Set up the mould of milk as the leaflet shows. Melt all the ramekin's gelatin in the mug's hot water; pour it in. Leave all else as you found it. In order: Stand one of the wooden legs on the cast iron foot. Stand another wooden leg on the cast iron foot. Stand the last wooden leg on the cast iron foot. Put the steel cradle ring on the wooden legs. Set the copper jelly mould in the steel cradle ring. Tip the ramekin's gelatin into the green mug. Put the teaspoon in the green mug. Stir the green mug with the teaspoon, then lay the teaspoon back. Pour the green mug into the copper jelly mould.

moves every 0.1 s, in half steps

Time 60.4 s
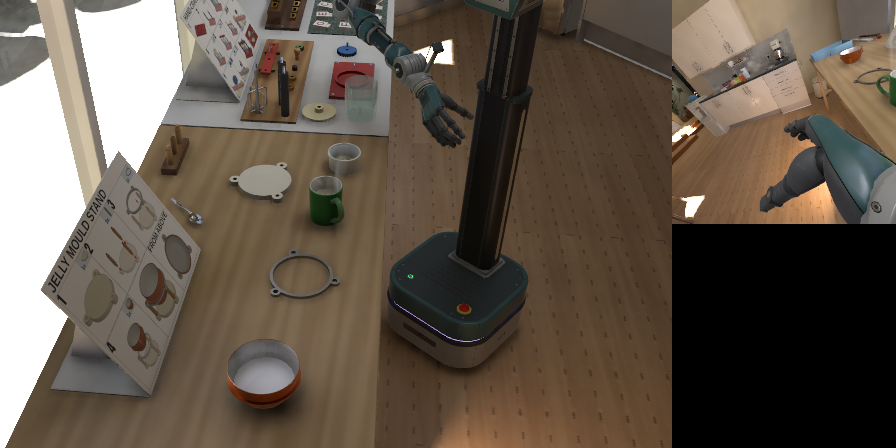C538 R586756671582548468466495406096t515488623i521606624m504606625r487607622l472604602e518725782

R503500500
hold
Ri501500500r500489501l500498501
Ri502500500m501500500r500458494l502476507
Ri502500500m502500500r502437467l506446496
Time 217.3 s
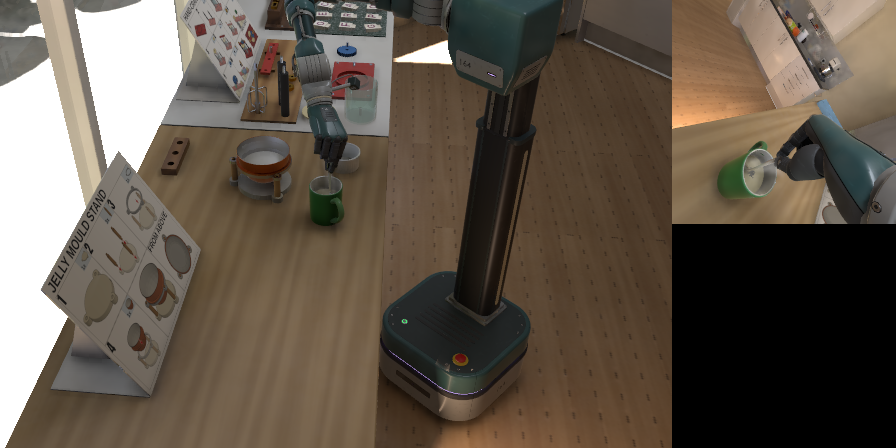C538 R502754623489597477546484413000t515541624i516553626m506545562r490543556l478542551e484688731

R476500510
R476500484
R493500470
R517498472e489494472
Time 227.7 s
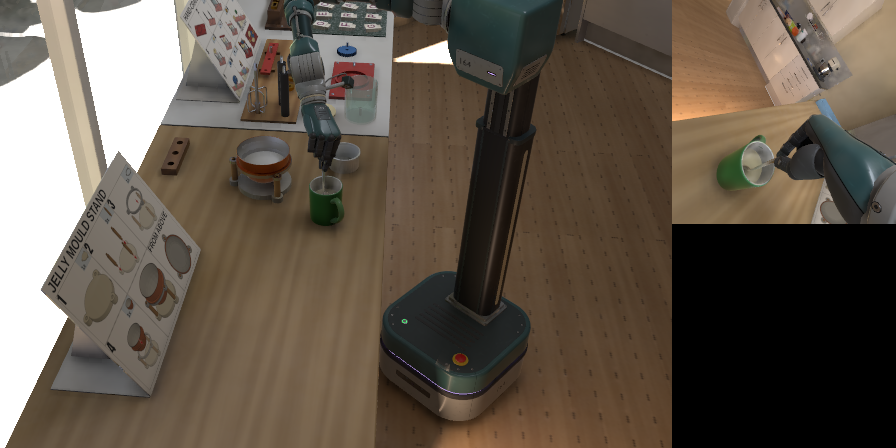C538 R498754623489597476546484413000t515541625i516553626m506545562r490543556l478542551e484690733

R492500477
hold
hold
R504498501
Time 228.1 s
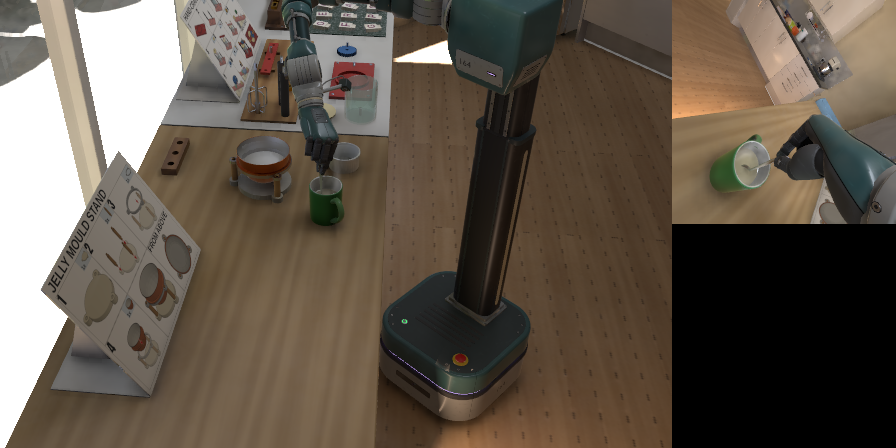C538 R497754621489597477546484413000t516542625i516553626m506545562r490543556l478542551e484690730

R506496500
R513482502
R521462504
R520438506
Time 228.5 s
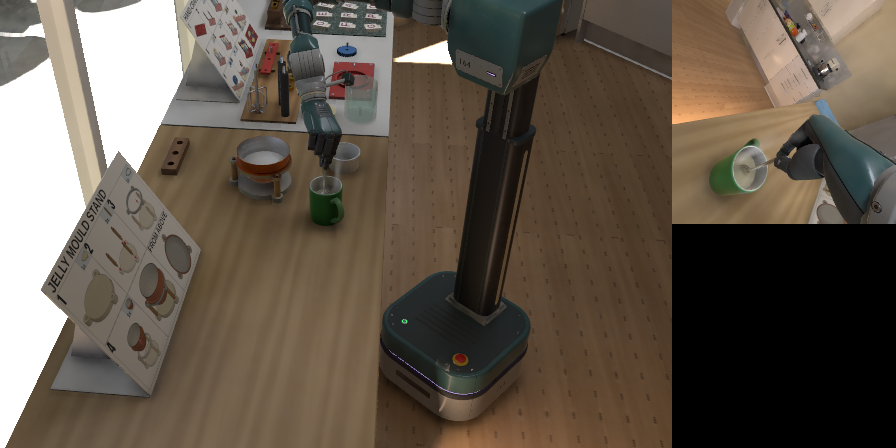C538 R499749621489597477546484413000t516542625i516553626m506545562r490543556l478542551e484689731

R511420503e507474513
R501408501500502500500e506466509
R493412499501506499500e504470510
R473448501501518499500
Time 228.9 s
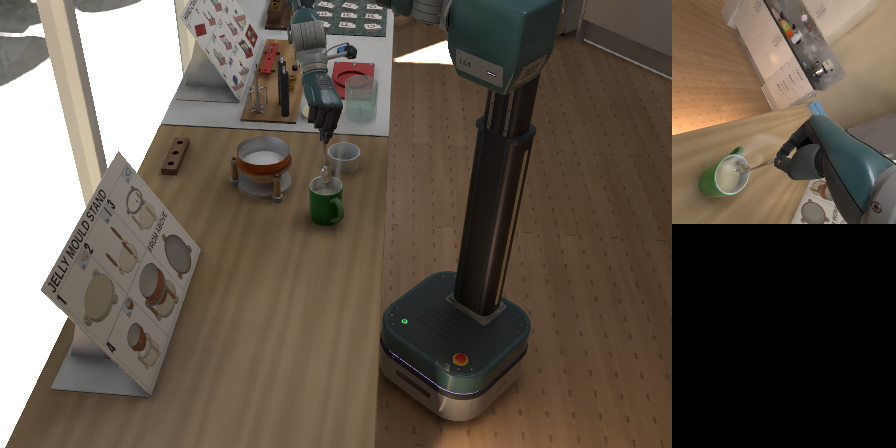C538 R498732621489597477543484411000t516542625i516553626m506545562r490543556l478542551e485683734

R450486504500530497500
R439512506500538497500
R438520505501540496500
R439522504500540494500
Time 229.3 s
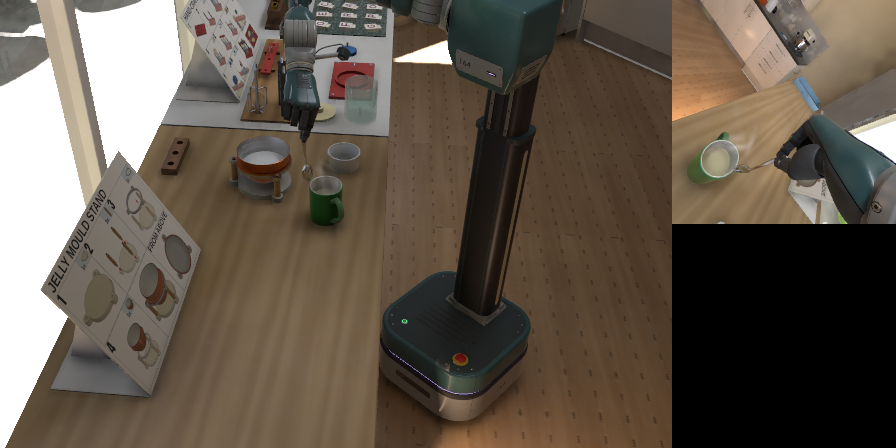C538 R485734623486597481518484403000t516542625i516553626m506545562r490543556l478542551e486683736

R438520502499538493500
R438520505499538493500
R436520506499538490500
R436520506497538486500
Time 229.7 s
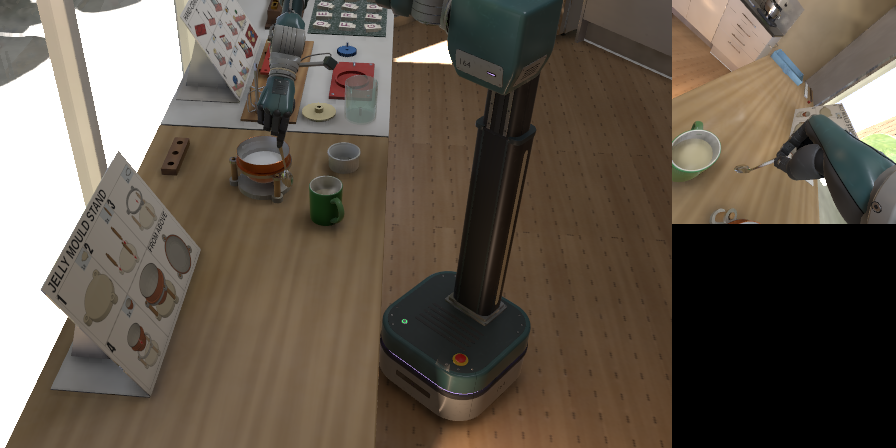C538 R472739624489598483490482402000t516542625i516553626m506545562r490543556l478542551e486685737

R438520505497536486500
R438520505496536487500
R438520505493536487500
R438518505493536487500e499500493
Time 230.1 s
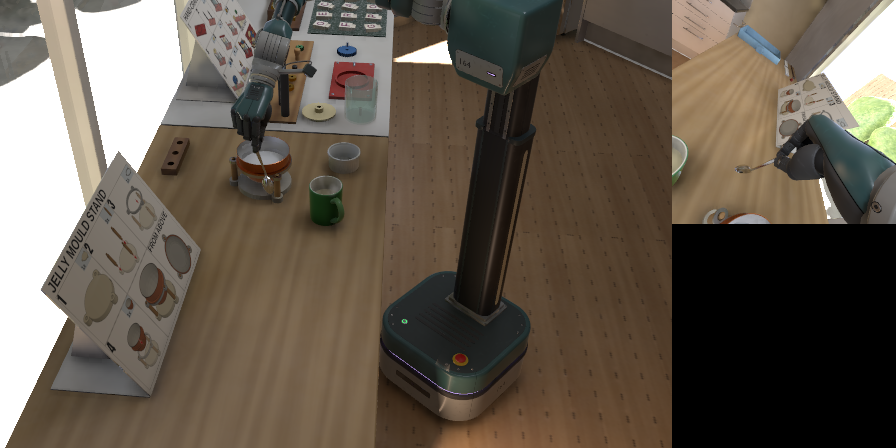C538 R458743625495598482464481409000t516542625i516553626m506545562r490543556l478542551e486687736

R439518506493536487500
R438518505490536487500
R436522506489536489500
R433520506489536489500
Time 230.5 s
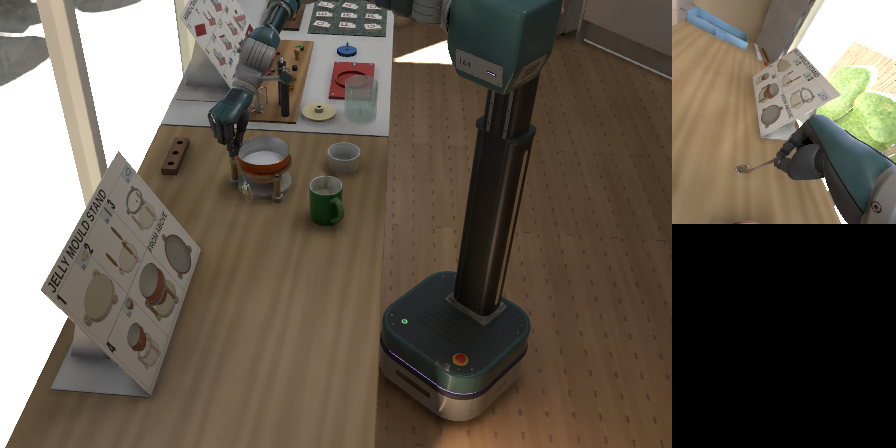C538 R445747626498597476440480422000t516542625i516553626m506545562r490543556l478542551e485688734

R432522508489536489500
R429522508486536489500
R428522509485534490500
R431522509486532491500
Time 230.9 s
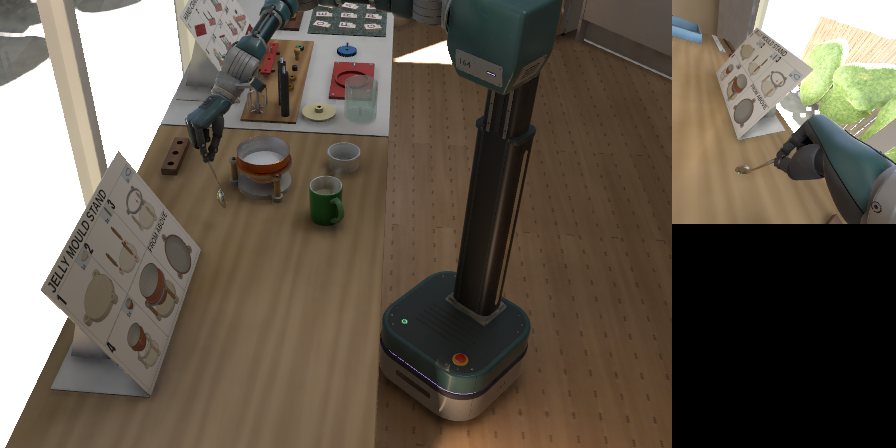C538 R429752627500594467422480441000t516542625i516553626m506545562r490543556l478542551e484691731

R436522509487528493500
R452514505489522494500
R466510505492516497500
R486504503496510499500
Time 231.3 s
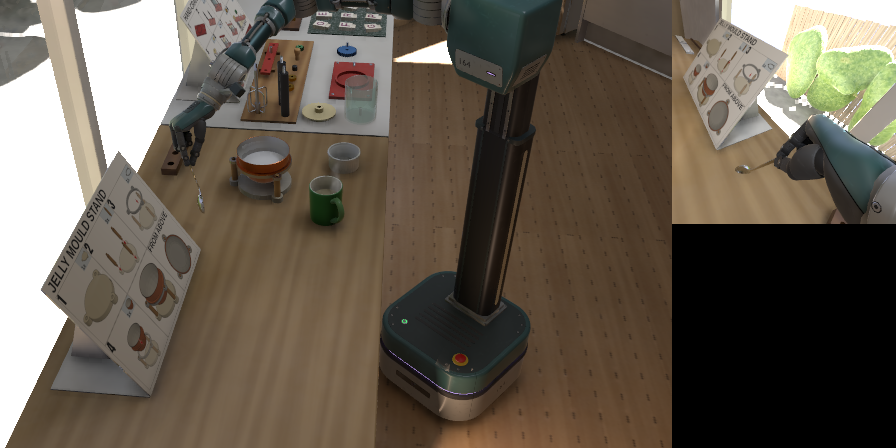C538 R419755628498592461413479455000t516542625i516553626m506545562r490543556l478542551e483694727

hold
hold
hold
Rt503521491
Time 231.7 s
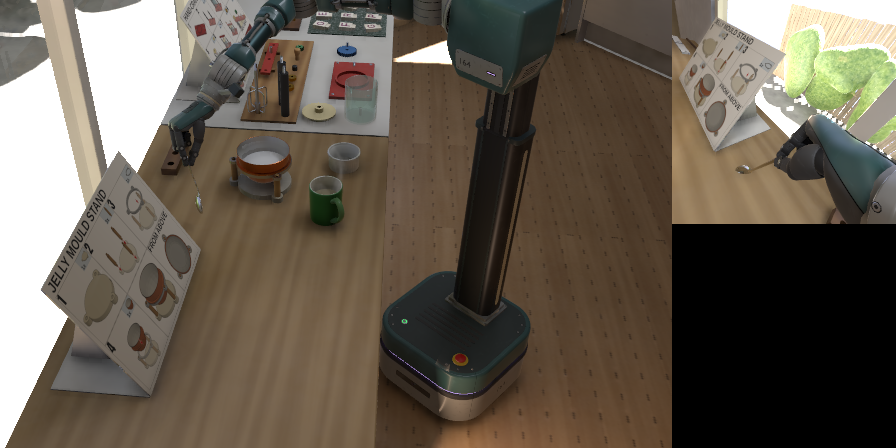C538 R419755628498592461413479456000t516542625i516553626m506545562r490543556l478542551e483694727

R503502500
R503516500t503519492i504478490
R503532500t504518493i504479491e497506489
R496542504503500497500t504517493i504480491
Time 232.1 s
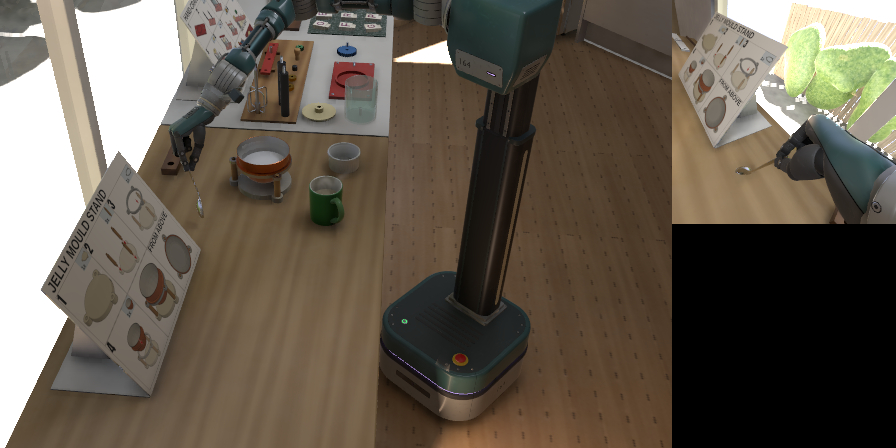C538 R419760628498592461413480456000t515541625i516553626m506545562r490543556l478542551e483695726

R487540507504500493500
R480534511507500490500t503517494i504481492
R476530515510500487500t503517494
R474526517511500486500
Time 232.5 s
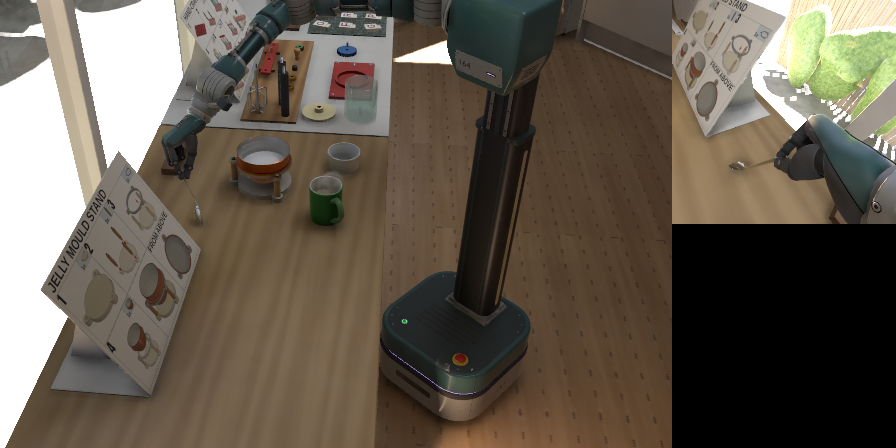C538 R414767631506594466412489455000t515541625i516552626m506545562r490543556l478542551e481696721

R476530515511502486500
R479530513513502487500
R481532513513500487500
R486532511511500486500
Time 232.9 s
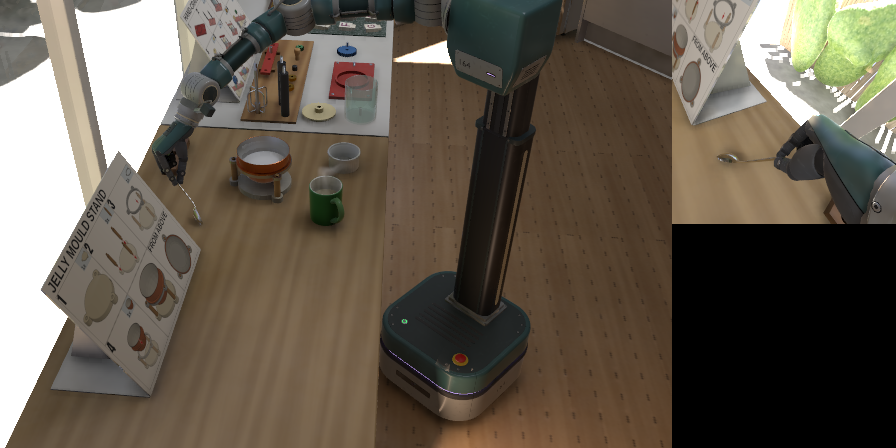C538 R409774634515595474411502455000t516541625i516552626m506545562r490543556l478542551e481699713

R489534511511500486500i503482493
R493532510510500487500
R496532507509500489500
R500532508510500490500
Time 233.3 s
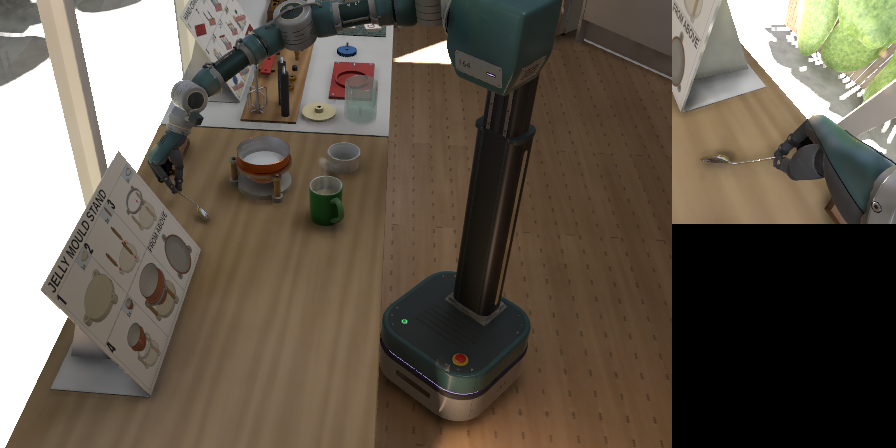C538 R407781636524595480412513455000t517541625i521552626m506545562r490543556l478542551e481705704

R503530509510500493500
R507526507
R507522504503498500500
R507512504
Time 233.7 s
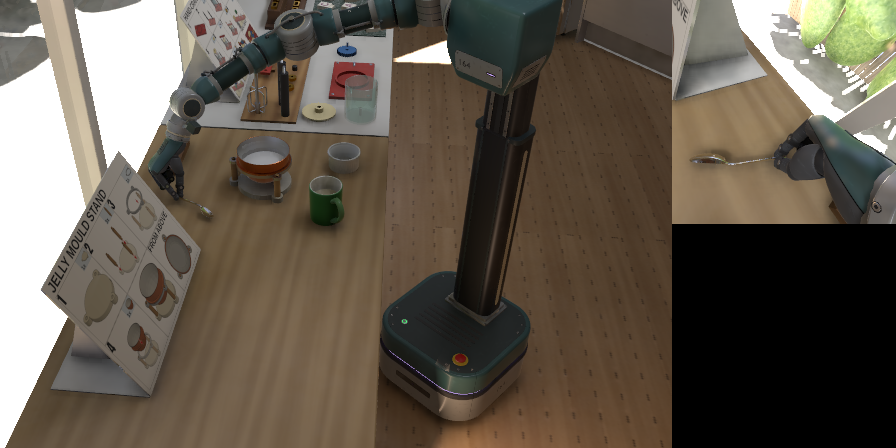C538 R408787638527595484412517455000t515541625i521551626m506545562r490543556l478542551e482709699

Rt504517494i499483492
hold
Rt506517493
Rt508518493i502485493
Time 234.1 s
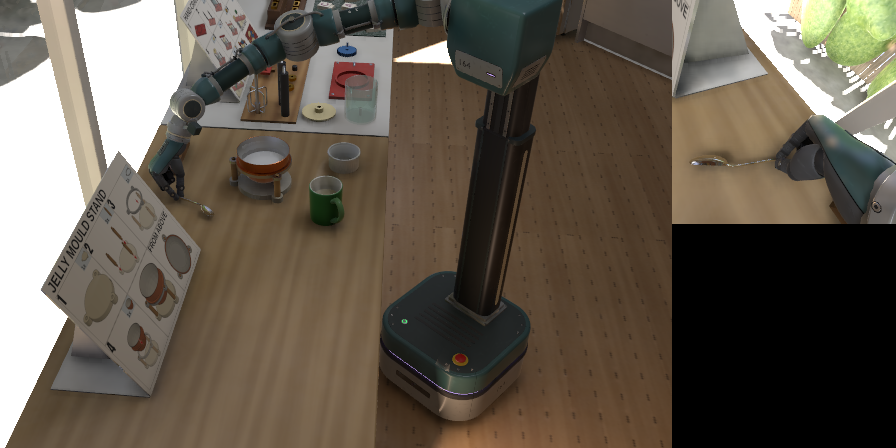C538 R408787638527595484413517455000t513540625i517551625m506545562r490543556l478542551e482709699

hold
hold
R506494500
hold
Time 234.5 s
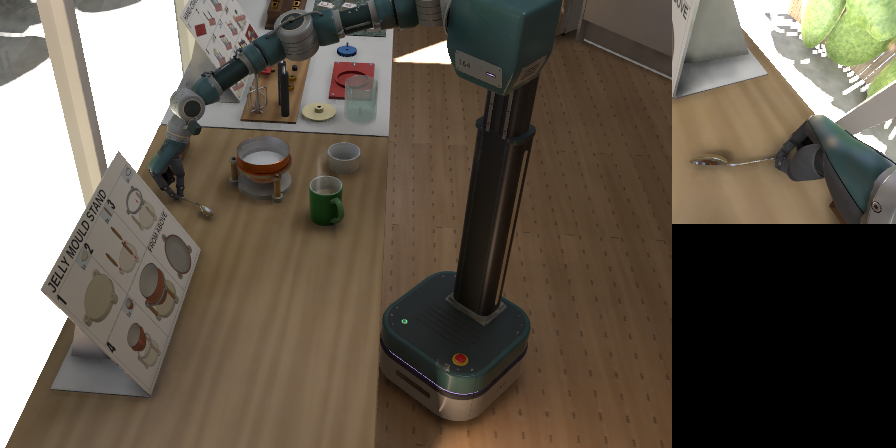C538 R408787638527595484412517455000t514541625i517552625m506545562r490543556l478542551e482709699

hold
hold
R504498501500506500500
R501498501500510500500t509517494
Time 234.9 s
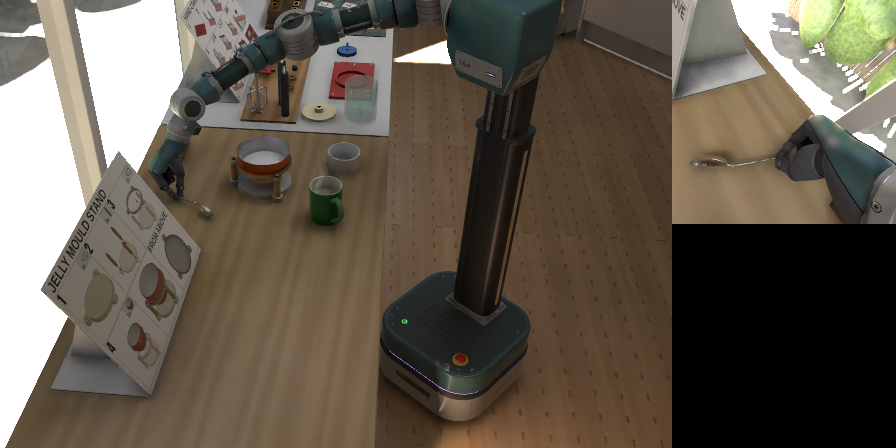C538 R408787638527595483411517457000t514541625i517552625m506545562r490543556l478542551e482709699

R500498500501514501500
R501498499501514501500
R501498499499514501500
R501498501500512500500
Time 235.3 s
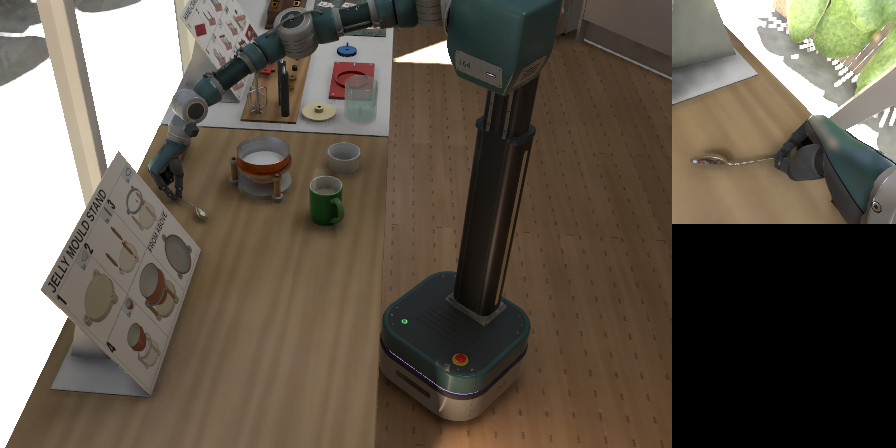C538 R407787637525595481408517466000t514540625i517552625m506545562r490543556l478542551e482708699

Re500496486
hold
hold
hold
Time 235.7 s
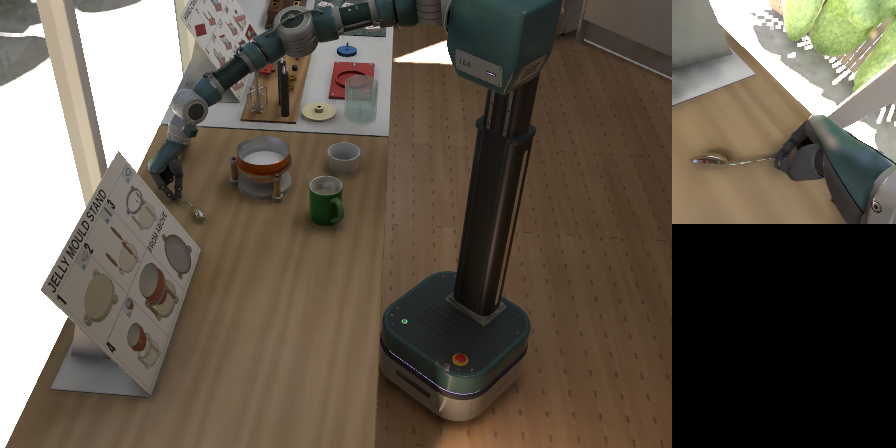C538 R406787637525595481407517467000t514540625i517552625m506545562r490543556l478542551e482707698

hold
hold
Rt505509497i501492497
Rt499500500i500499500
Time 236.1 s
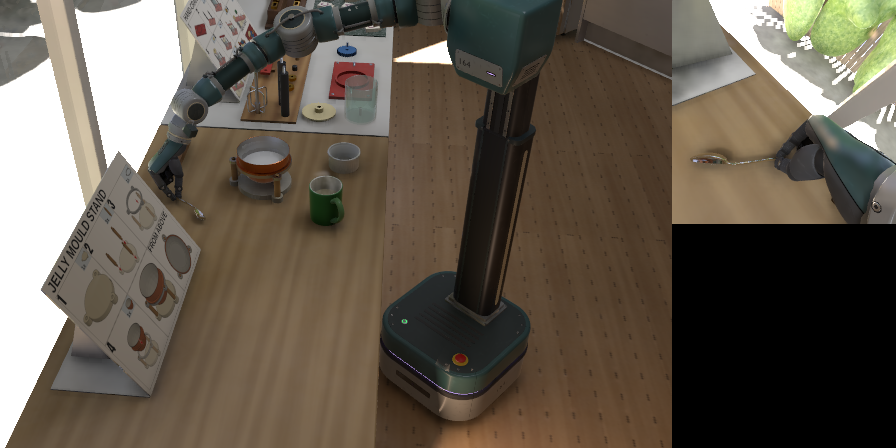C538 R406787637525595481407517467000t514540625i517552626m506545562r490543556l478542551e482707699

Rt500499500i500501500
Rt501498500i500501500
Rt501498500i500502500
Rt501498500i500503500
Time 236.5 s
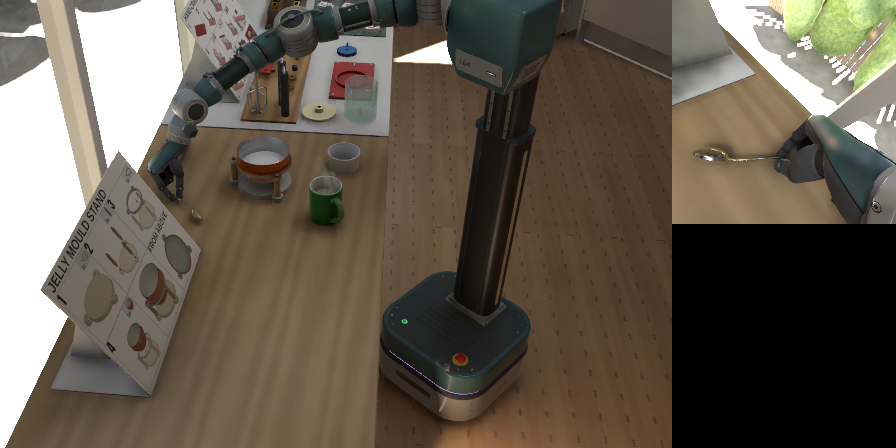C538 R406787637525595481407517467000t514537625i517555626m506545562r490543556l478542551e482707699

Rt501492499i499508499m500499504r500498504l501498502
Rt501492499i499509499l500499503
Rm500499507r500498507l500498505
Rt500498500
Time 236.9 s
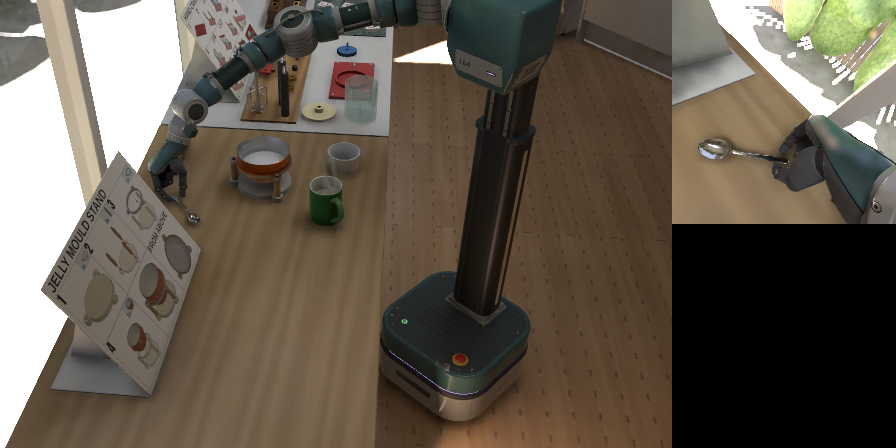C538 R406787637525595481407517467009t515530624i516564625m506543568r490540562l478540555e482707699

Rm500500503r500500504
Rm500500502r500500502l501500502
Ri499499500m500500502r500500502
Rm500500502l500500502
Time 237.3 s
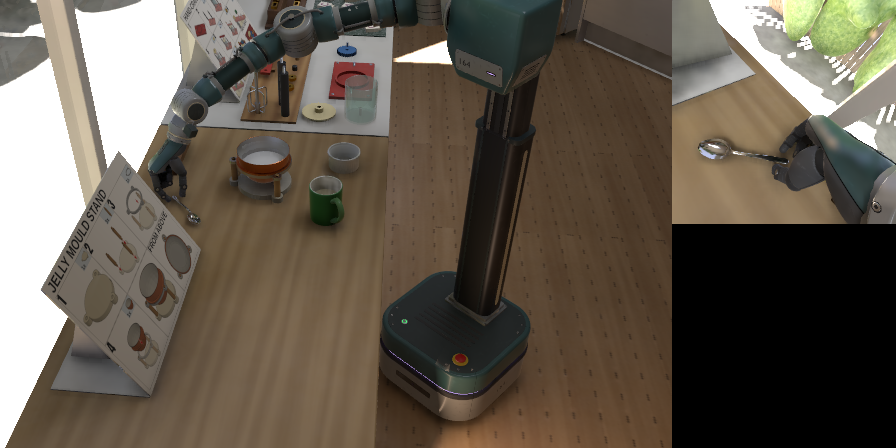C538 R406787637525595481407517467009t515530624i515564625m506543571r490540565l479539558e482707699

Rm500500502r500500501l500500502
Rm500500502
Rm500500502
R506486500t500493500i500506500
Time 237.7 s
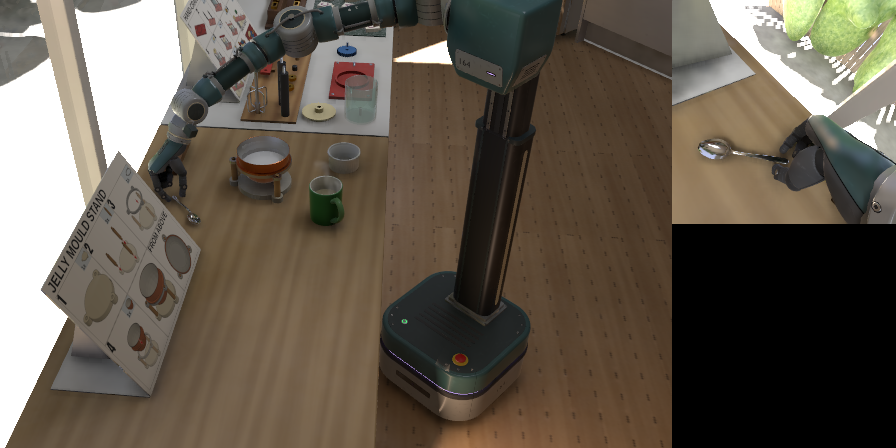C538 R406787637525595481407517467009t515530624i515564625m507543574r490540566l478539560e482707699

R506466500t500488500i500512500m500501501
R514442500497496503500t500486500i500514500
R533424496494488508500
R552426493491480514500
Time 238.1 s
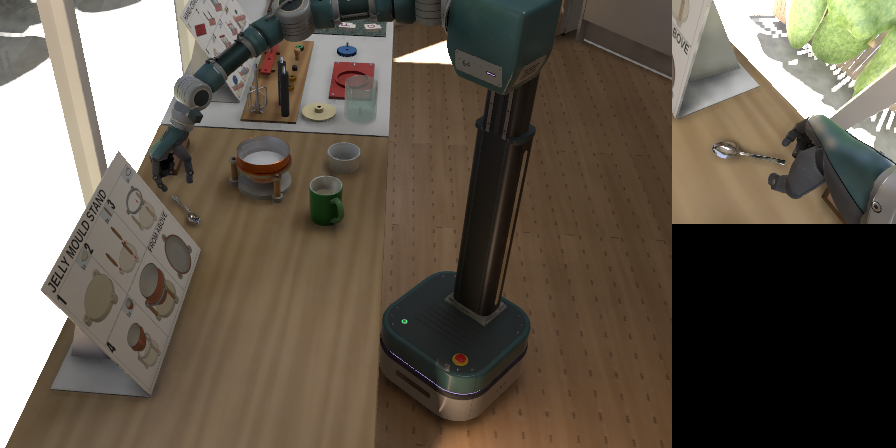C538 R410775637522595480408513462031t515515624i515579625m507544574r490540566l478539560e480700707

R568440492489474517500
R576456489487470518500
R581462488487468518500
R585466487487466515500e514484560
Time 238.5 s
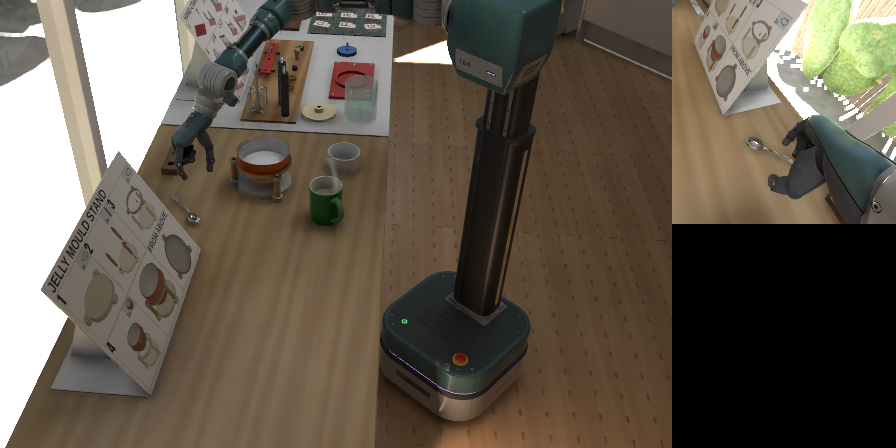C538 R424767635514596476418497443032t515515624i515579625m507544574r490540566l478539560e482694723

R585466487487464513500
R588466487490464510500
R589466485493462507500
R591466484494462503500
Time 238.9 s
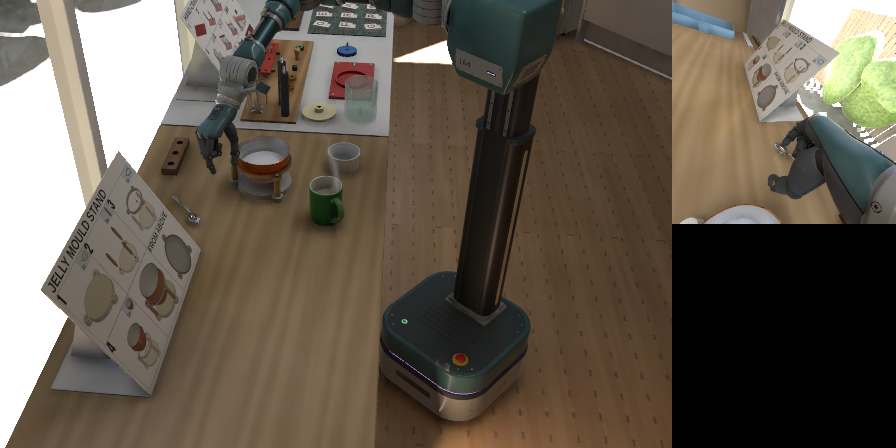C538 R441760632514595473436488424032t515515624i515579625m507544574r490540566l478539560e485692733

R591470484496462501500
R591476484497460500500
R591482484499460499500
R591486484499460496500
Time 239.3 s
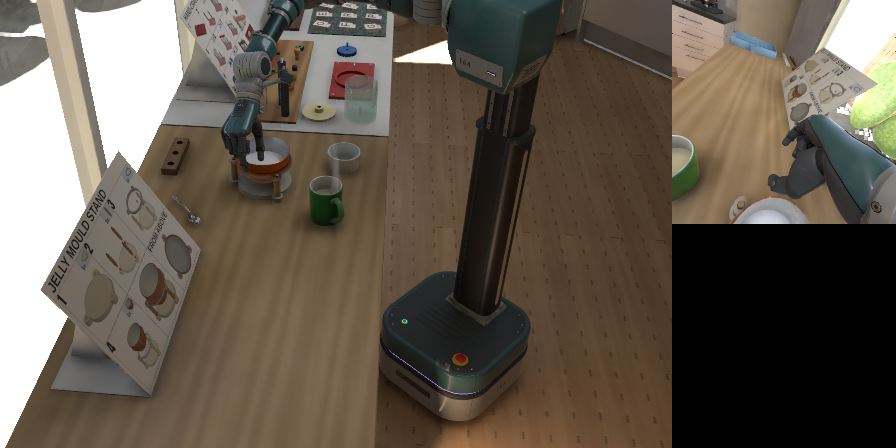C538 R459755629521595476459486410032t515515624i515579625m507544574r490540566l478539560e486692737

R589490485499462493500
R586494482502462490500e494504486
R584496482504462487500e490500476
R581496482507464485500e488502467
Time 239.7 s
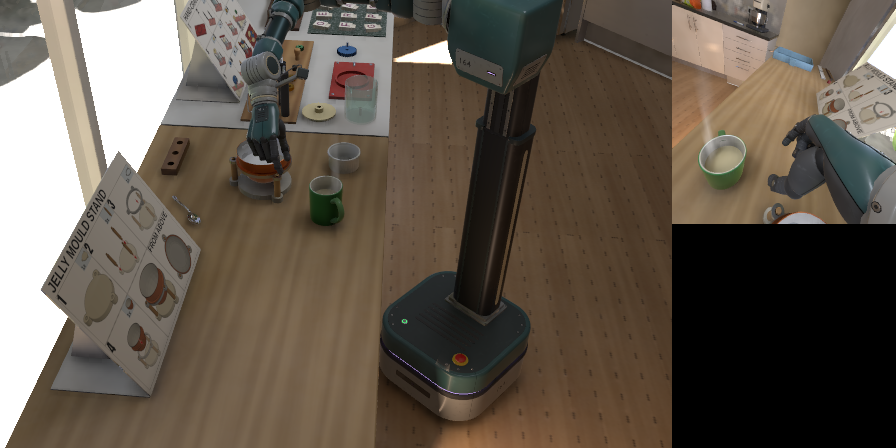C538 R477754626533593485484490402032t515515624i515579625m507544574r490540566l478539560e485693734

R577496484509466483500e489512466
R574500484511468483500e488512459
R569506485511470483500e488514453
R558514488510474485500e491516459
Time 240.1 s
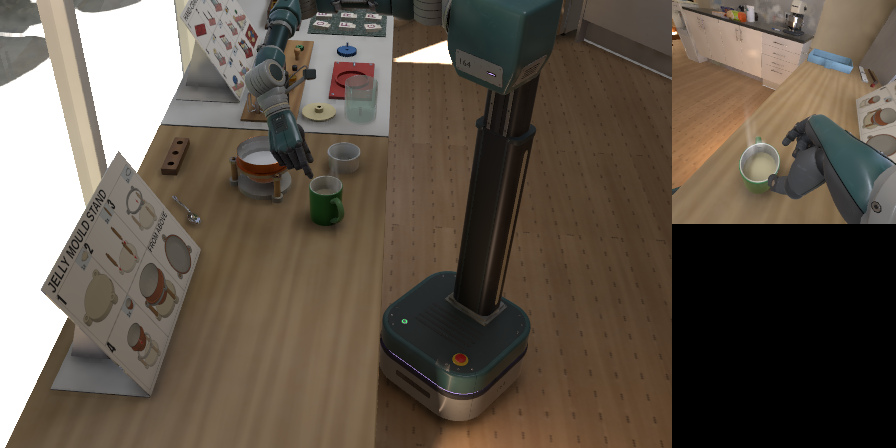C538 R492755623546589500505498400032t515515624i515579625m507544574r490540566l478539560e482695726

R541522491506482489500e493516465
R526520495504490493500
hold
hold
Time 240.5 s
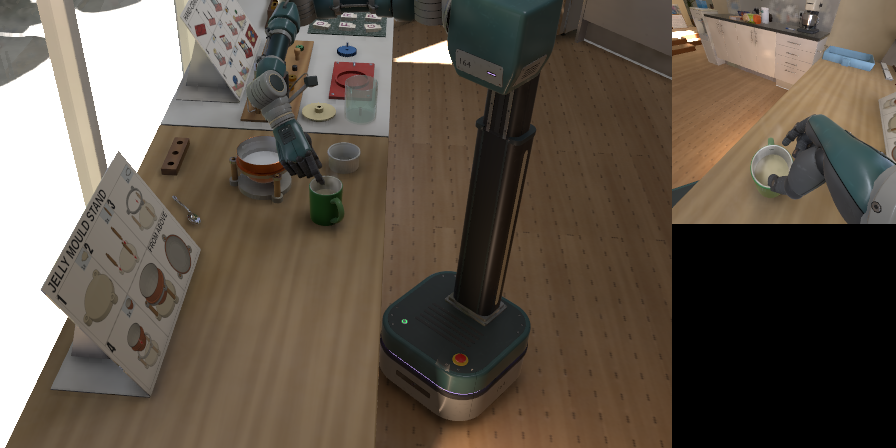C538 R496758622550586506511500401032t515515624i515579625m507544574r490540566l478539560e482697721

hold
R503500500
hold
hold
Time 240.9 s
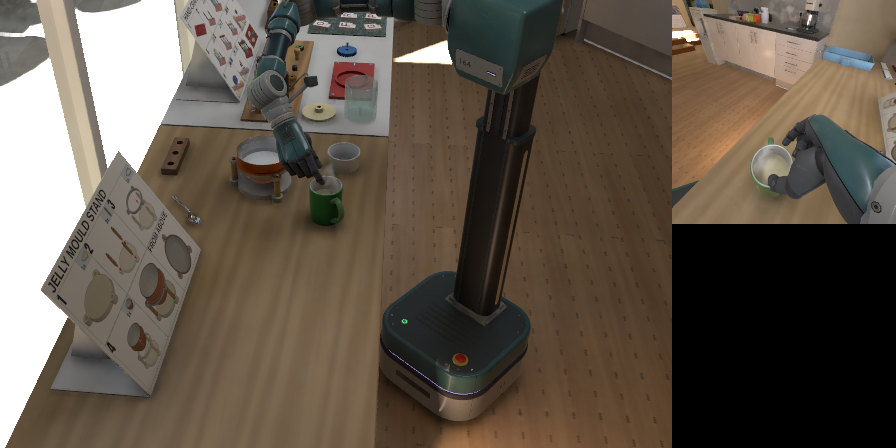C538 R496758622550587506511500401032t515515624i515579625m507544574r490540566l478539560e482697721

R501502499
hold
hold
hold
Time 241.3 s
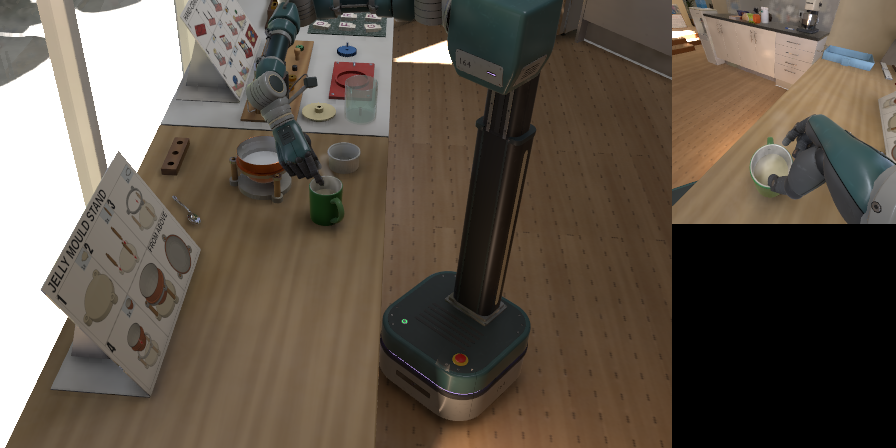C538 R496758622550587506511500401032t515515624i515579625m507544574r490540566l478539560e482697720

Rt500499500i500501500
Rt500494501i501507502m499500510r500499504l501499501
Rt500485501i503513501m498511531r499499521l502496511
Rt500479499i505521499m498540546r497522548l499507535
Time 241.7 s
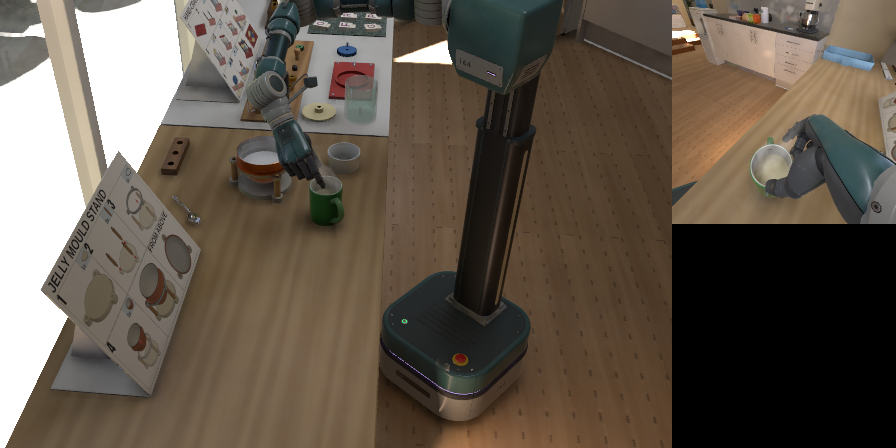C538 R496758622550587506511500401050t515504625i517590626m505548598r490538581l480536568e482697720

Rt500480498i505519498m498553538r495551550l495539546
Rm500547518r498565530l491565528
Rm500527502r500538508l494550508
Rm500512499r502518498l498528494
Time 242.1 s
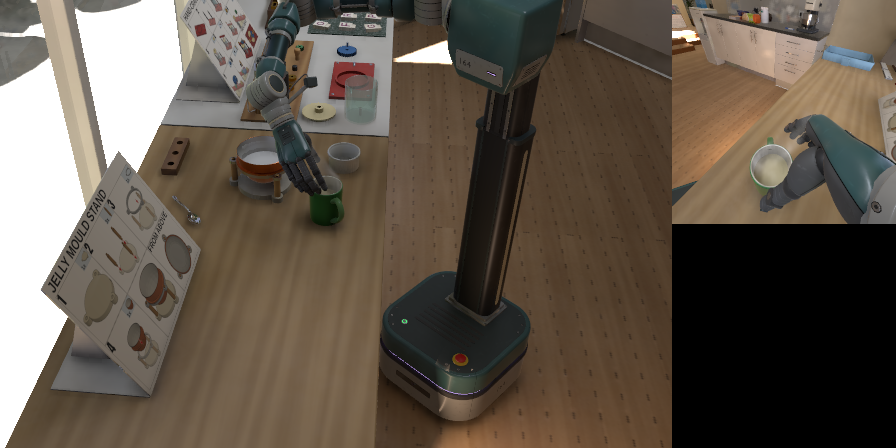C538 R496758622550587506511500401096t515488623i521606624m504603626r487600623l472597606e482697720

Rr501508498l500510496
hold
hold
Rl500502499
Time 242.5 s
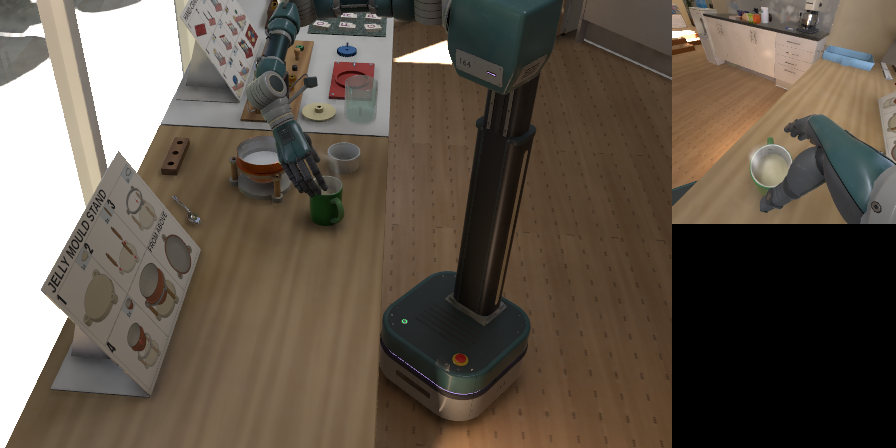C538 R496758622550587506511500401096t515488623i521606624m504606625r488607622l472602603e482697720

hold
hold
hold
hold
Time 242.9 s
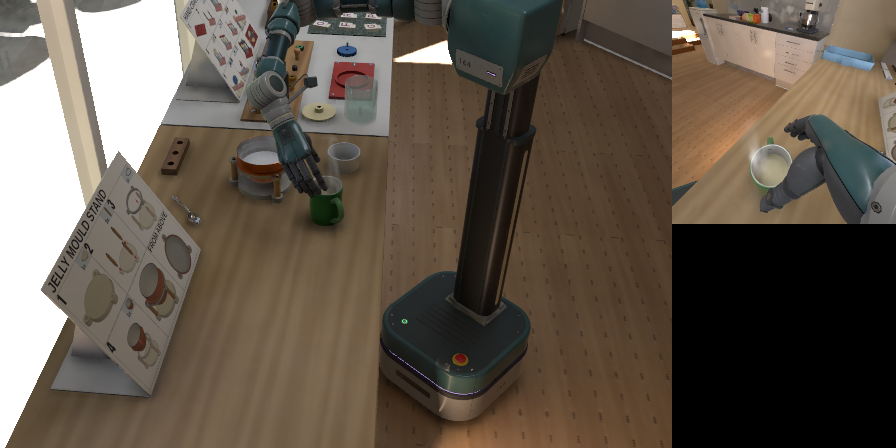C538 R496758622550587506511500401096t515488623i521606624m504606625r488607622l472604602e482697720

hold
hold
hold
R513516502
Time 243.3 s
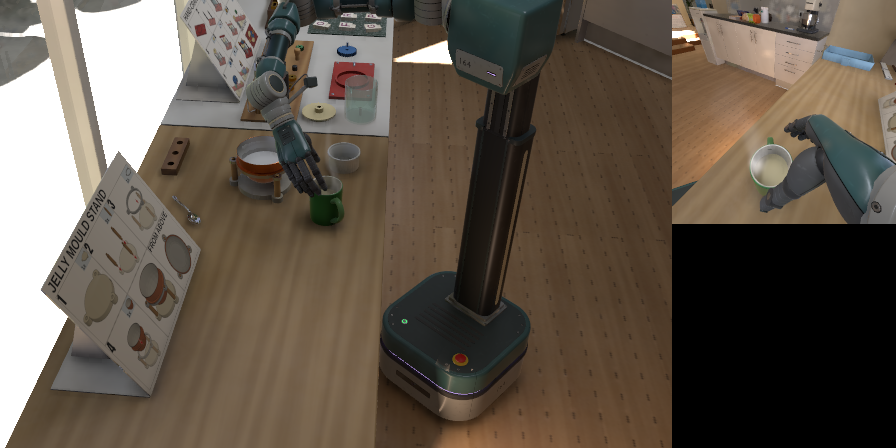C538 R496759622550587506511500401096t515488623i521606624m504606625r488607622l472604602e482697720

R521536502
R525554503
R521560502
R513556502
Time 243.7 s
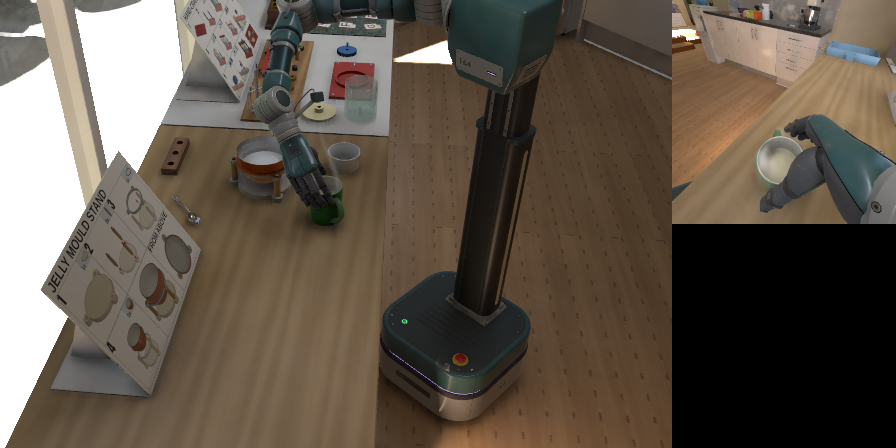C538 R500770622550586506511500401096t515488623i521606624m504606625r488607622l472604602e482701720

R507544501499500501500
R504524501
hold
R504500499
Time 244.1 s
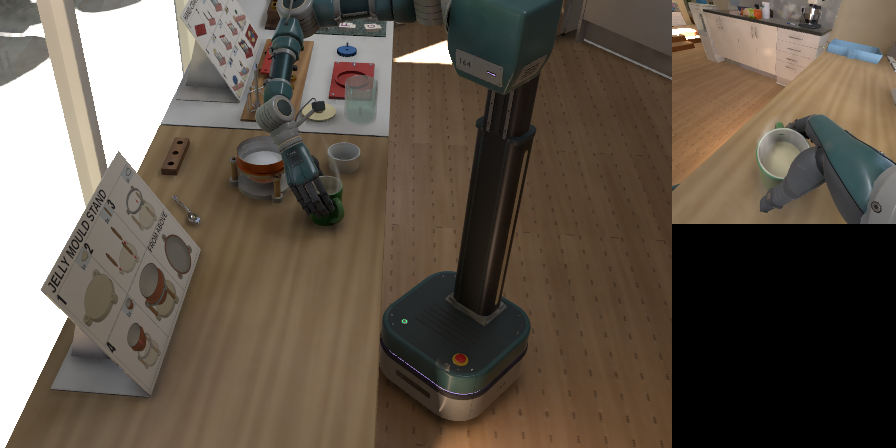C538 R500774623549587505511500401096t515488623i521606624m504606625r488607622l472604602e482704719

hold
hold
hold
hold
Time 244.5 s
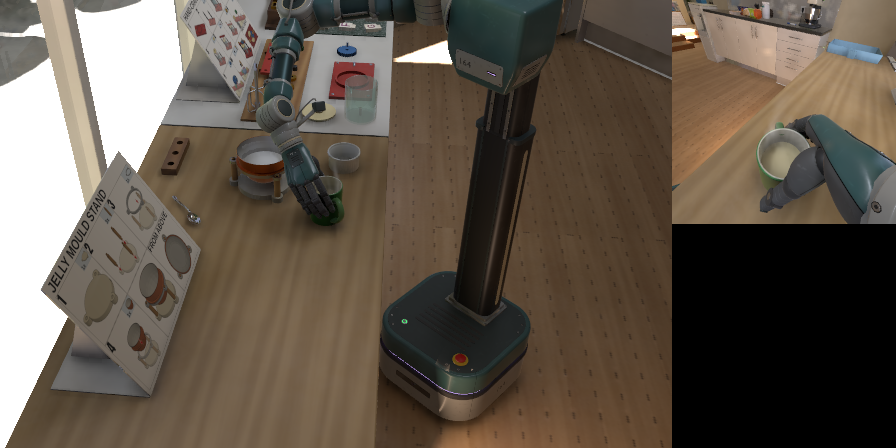C538 R500774623549587505511500401096t515488623i521606624m504606625r488607622l472604602e482704719

R503496500
hold
hold
hold
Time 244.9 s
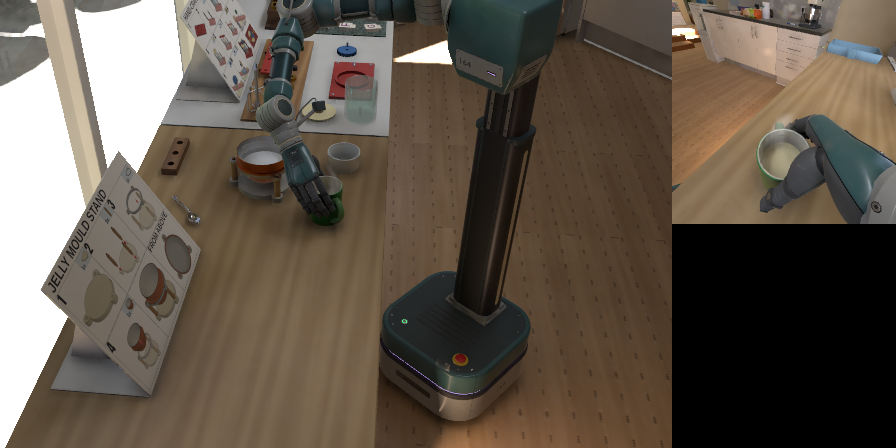C538 R500774623549587505511500401096t515488623i521606624m504606625r488607622l472604602e482704719

Rt500503501i500498501r500499500
Rt500511502i500490501m500494500r500494500l500496502
Rt500516501i500486501m500488500r500488500l500491504
Ri500498501m500488500r500488500
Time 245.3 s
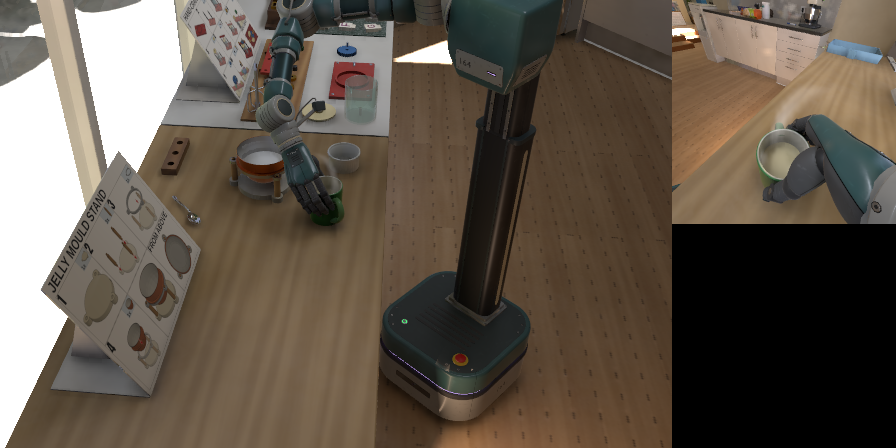C538 R500774622549587505511500401080t515501625i521595626m504597625r488597622l472597605e482704719

Rt500510500i500507500m500488500r500488500
Rt500498500m500488500r500488500l501494503
Rt500504500i500498500m500501500r499500500l501498501
Rt501520500i500487503m500500499r500504500
